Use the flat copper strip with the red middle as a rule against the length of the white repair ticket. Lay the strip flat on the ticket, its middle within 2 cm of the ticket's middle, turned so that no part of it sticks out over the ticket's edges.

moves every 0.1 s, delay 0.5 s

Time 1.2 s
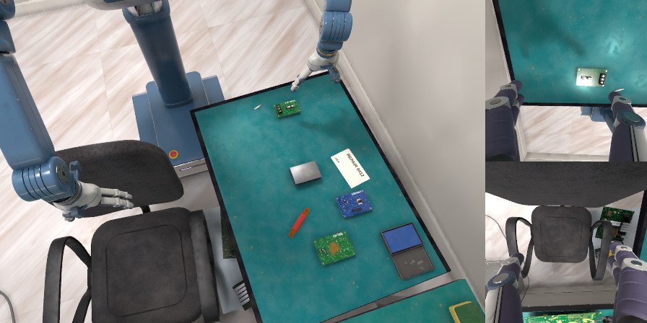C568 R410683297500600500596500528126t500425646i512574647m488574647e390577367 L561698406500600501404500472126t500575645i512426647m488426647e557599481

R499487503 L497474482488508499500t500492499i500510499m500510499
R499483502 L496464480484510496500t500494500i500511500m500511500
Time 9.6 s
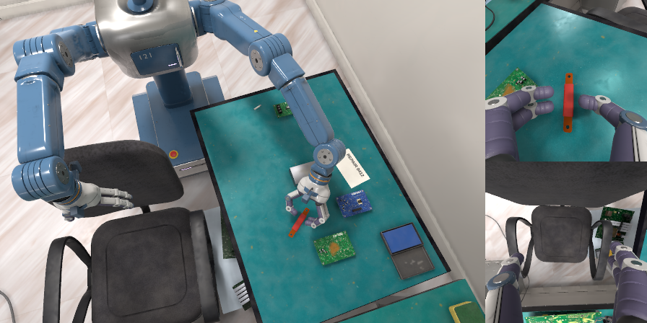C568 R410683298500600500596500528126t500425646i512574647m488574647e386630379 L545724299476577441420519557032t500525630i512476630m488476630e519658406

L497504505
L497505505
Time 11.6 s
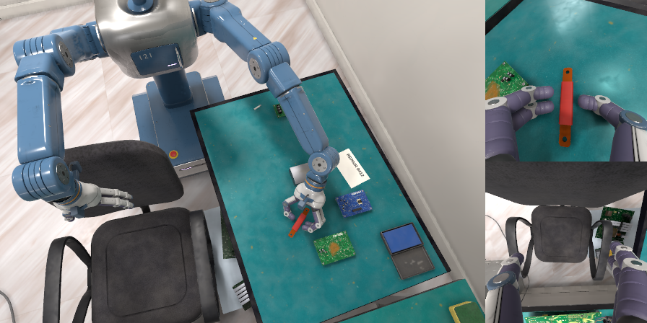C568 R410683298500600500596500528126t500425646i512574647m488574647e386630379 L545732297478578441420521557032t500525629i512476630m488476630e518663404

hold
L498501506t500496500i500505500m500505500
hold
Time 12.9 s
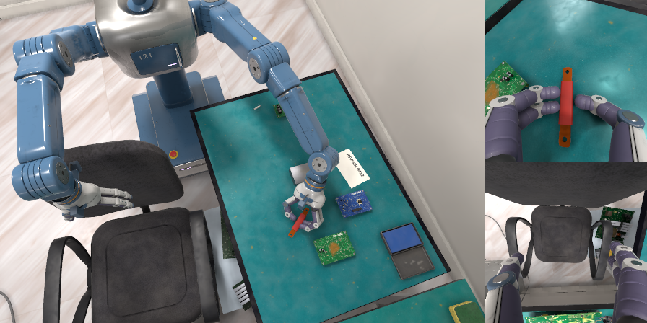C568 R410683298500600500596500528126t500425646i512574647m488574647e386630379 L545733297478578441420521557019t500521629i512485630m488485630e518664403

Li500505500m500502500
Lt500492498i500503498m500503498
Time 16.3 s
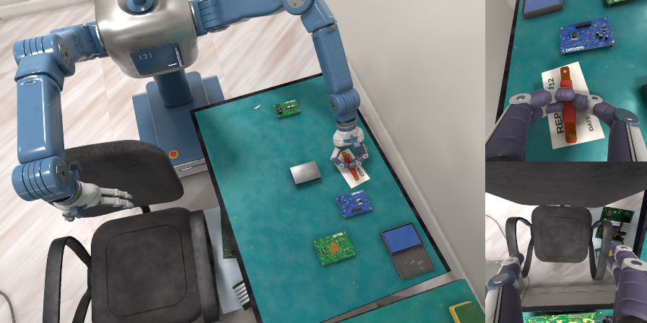C568 R410683298500600500596500528126t500425646i512574647m488574647e386630379 L592729345527577443404521483003t500516632i512502628m488489633e542643444

hold
L497499506500497500500
L498501505500493500500
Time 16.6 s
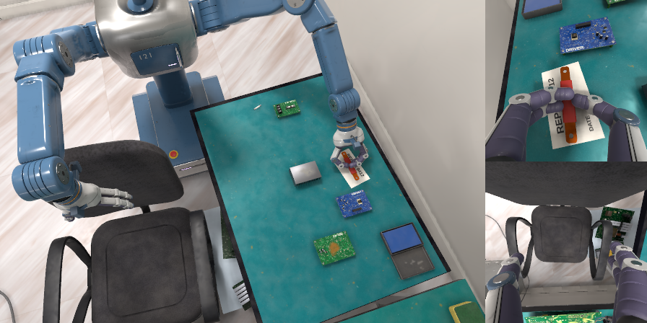C568 R410683298500600500596500528126t500425646i512574647m488574647e386630379 L592729345527577443404521483003t500516632i512502628m488489633e542643444

L498503505501491500500
L497505505501491500500
L497505505500493500500
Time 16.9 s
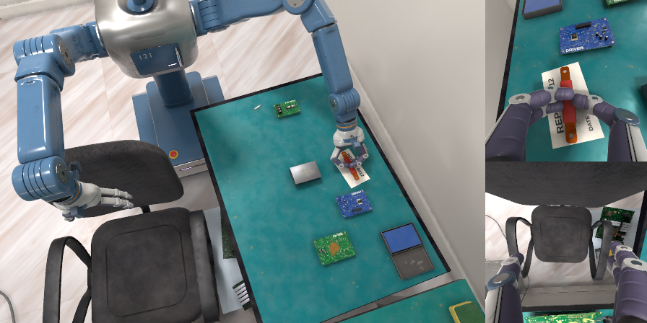C568 R410683298500600500596500528126t500425646i512574647m488574647e386630379 L592729345527577443404521483003t500516632i512502628m488489633e542643445

L497502505500496500500
L497501506
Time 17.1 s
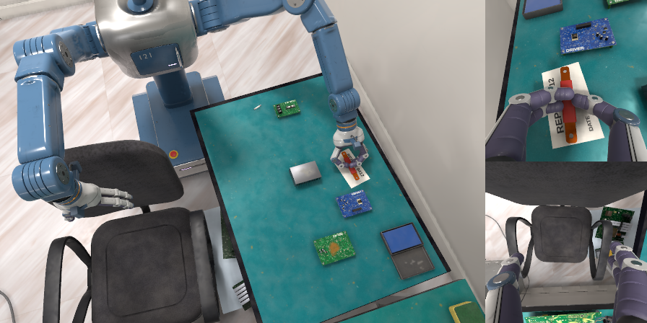C568 R410683298500600500596500528126t500425646i512574647m488574647e386630379 L593729345529577444404521480003t500516632i512502628m488489633e542642443

hold
L496501506
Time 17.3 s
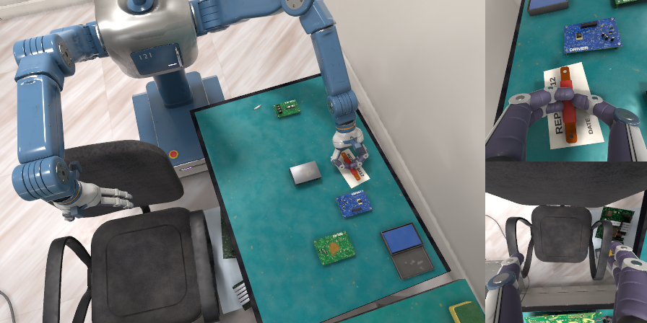C568 R410683298500600500596500528126t500425646i512574647m488574647e386630379 L593731345533578447406521472003t500516632i512502628m488489633e541642441

L496499506
hold
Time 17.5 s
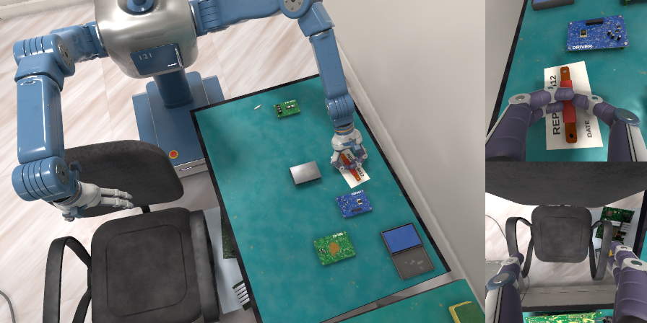C568 R410683298500600500596500528126t500425646i512574647m488574647e386630379 L593732345534578448407521469003t500516632i512502628m488489633e540642440

hold
hold
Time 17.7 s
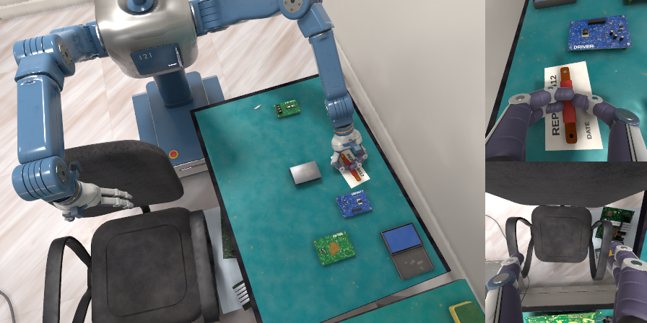C568 R410683298500600500596500528126t500425646i512574647m488574647e386630379 L593732345535578448407521469003t500516632i512502628m488489633e540642440

hold
hold
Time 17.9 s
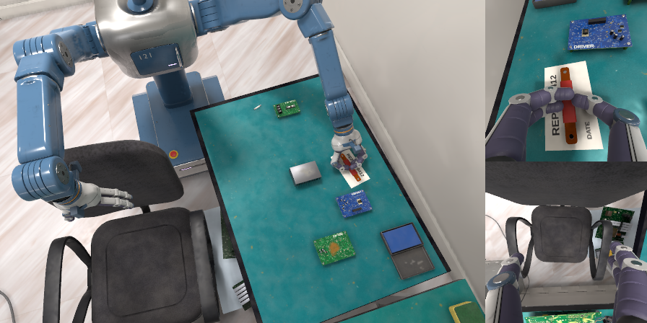C568 R410683298500600500596500528126t500425646i512574647m488574647e386630379 L593732345535578448407521469003t500516632i512502628m488489633e540642440

Lt500495497m500508496
Lt500499499m500502499
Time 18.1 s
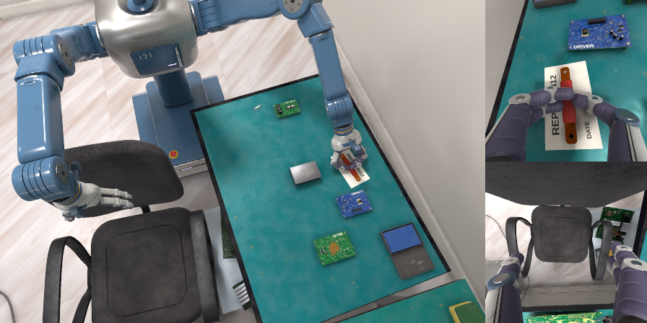C568 R410683298500600500596500528126t500425646i512574647m488574647e386630379 L593732345535578448407521469003t500516632i512502628m488489633e540642440

Lt500502500i500498500m500498500
Lt500504500i500496500m500496500
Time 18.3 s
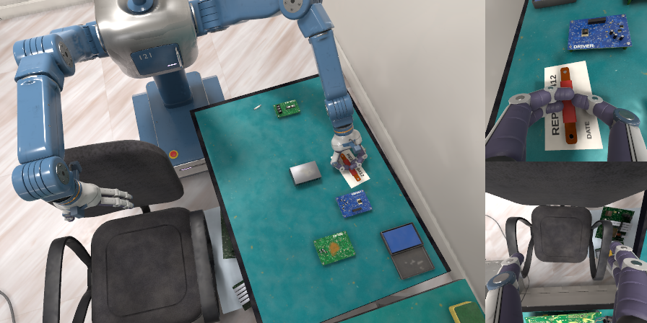C568 R410683298500600500596500528126t500425646i512574647m488574647e386630379 L593732345535578448407521469003t500516632i512502628m488489633e540642440

Lt500508499i500488500m500492499
Lt500512500i500477502m500486499
Lt500506499m500489498
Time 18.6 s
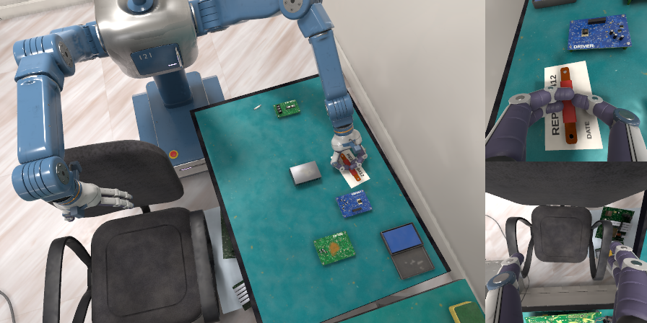C568 R410683298500600500596500528126t500425646i512574647m488574647e386630379 L593732345535578448407521469003t500516632i512502628m488489633e540642440

Li500485502m500493499
Lt500499499i500493501m500498499
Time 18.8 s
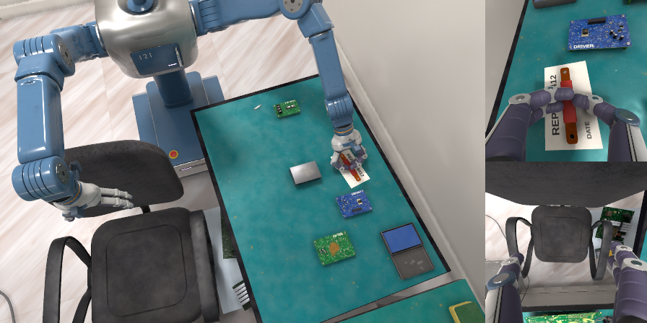C568 R410683298500600500596500528126t500425646i512574647m488574647e386630379 L593732345535578448407521469005t500517632i512501628m488489633e540642440

Lt500498499
Li500498500
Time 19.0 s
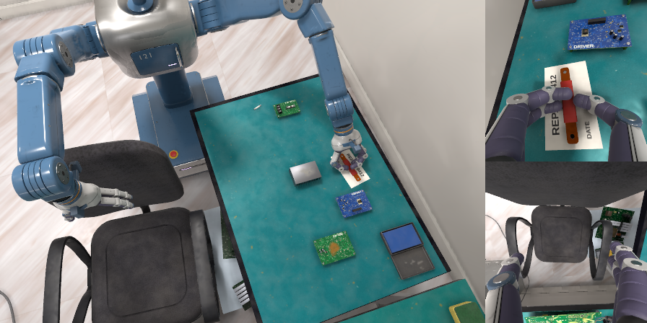C568 R410683298500600500596500528126t500425646i512574647m488574647e386630379 L593732345535578448407521469014t500522631i512496628m488485632e540642440

Lt500499499
L497496506
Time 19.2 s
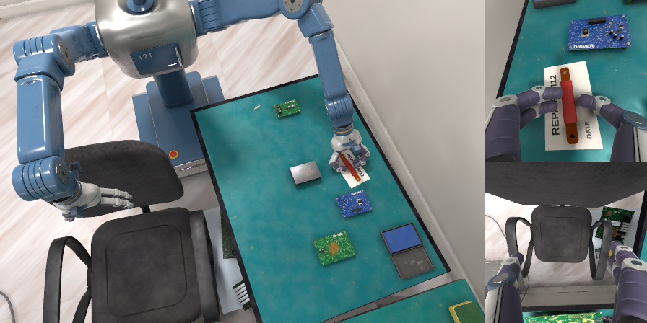C568 R410683298500600500596500528126t500425646i512574647m488574647e386630379 L593732345535578448407521469030t500527631i512482630m488477631e540642440

L497487507
L495476509
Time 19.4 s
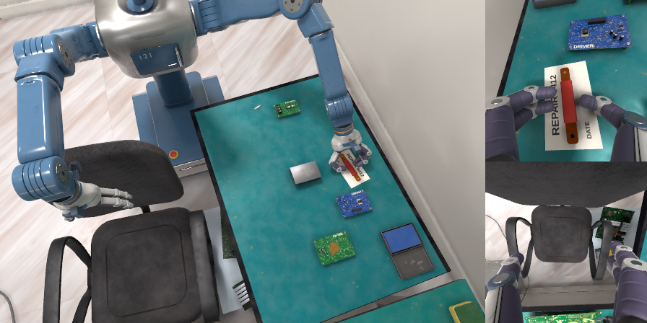C568 R410683298500600500596500528126t500425646i512574647m488574647e386630379 L593732345535578448407521469032t500526630i512478630m488476631e540642440

L490465515500500499500
L485460523
L482463531
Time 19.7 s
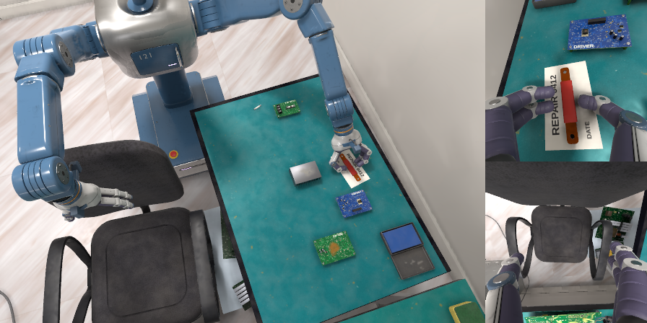C568 R410683298500600500596500528126t500425646i512574647m488574647e386630379 L593732345535578448407521469031t500525630i512477630m488476631e540642440

L481469533
L484477529
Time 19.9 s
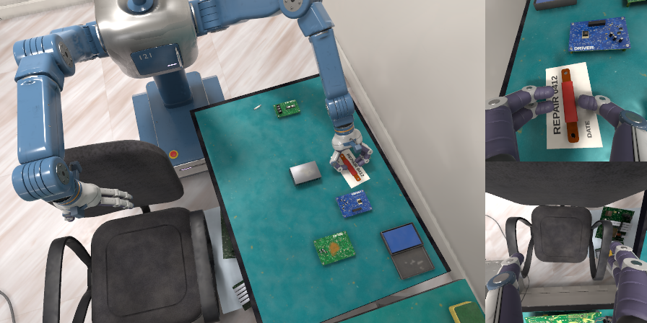C568 R410683298500600500596500528126t500425646i512574647m488574647e386630379 L593728345535578448407521469031t500525629i512476630m488476631e540640443

L489486521
L494494512
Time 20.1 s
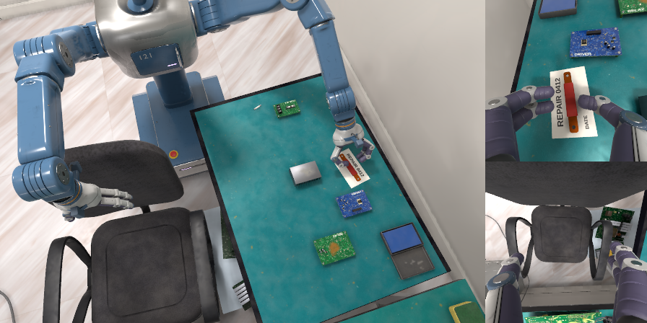C568 R410683298500600500596500528126t500425646i512574647m488574647e386630379 L591720348535577448407521469031t500525629i512476630m488476631e540636451

hold
hold
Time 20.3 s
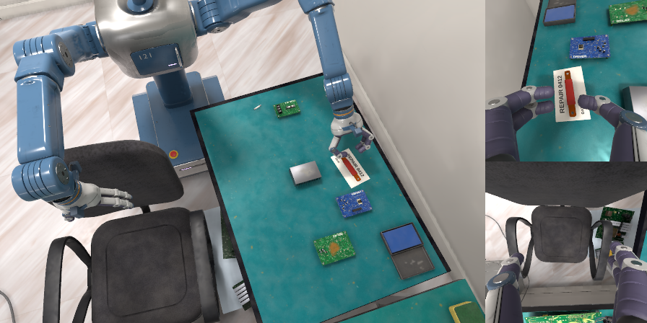C568 R410683298500600500596500528126t500425646i512574647m488574647e386631379 L587712353536577447407522469031t500525629i512476630m488476631e542635462

L499501505500499500500
hold
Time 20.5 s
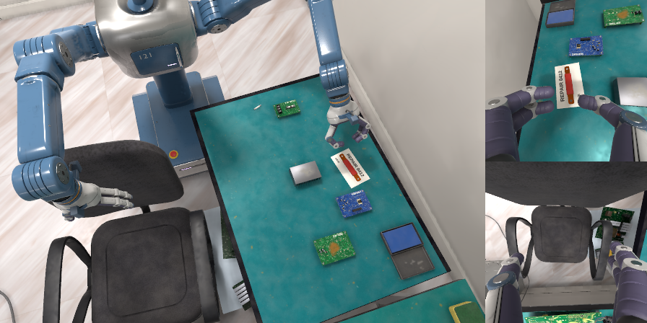C568 R410683298500600500596500528126t500425646i512574647m488574647e386631379 L584707359536577447407522469031t500525629i512476630m488476631e543636468

hold
hold
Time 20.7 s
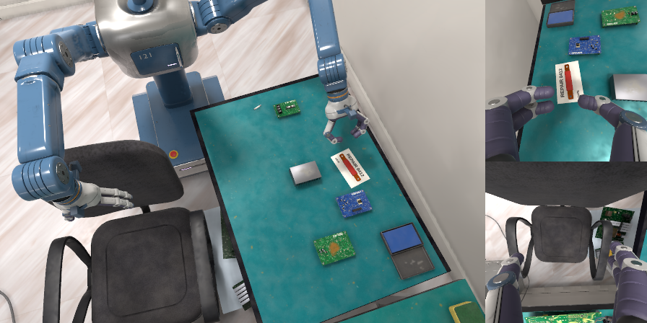C568 R410683298500600500596500528126t500425646i512574647m488574647e386630379 L584706359536577448407521469031t500525629i512476630m488476631e543636468

hold
hold
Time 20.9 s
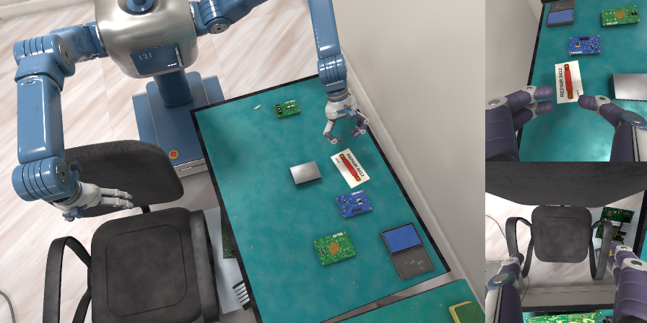C568 R410683298500600500596500528126t500425646i512574647m488574647e386630379 L584707359536577448407521469031t500525629i512476630m488476631e543636468

hold
hold
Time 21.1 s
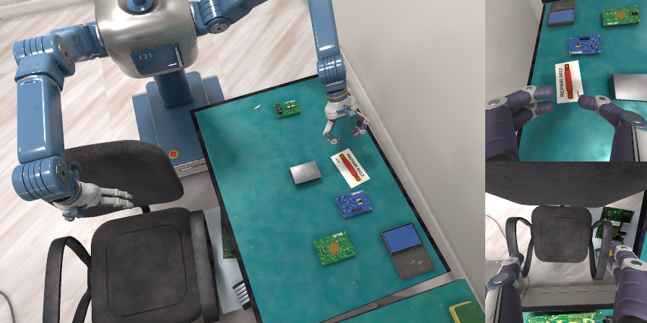C568 R410683298500600500596500528126t500425646i512574647m488574647e386630379 L584707359536577448408521468031t500525629i512476630m488476631e543636468

hold
hold
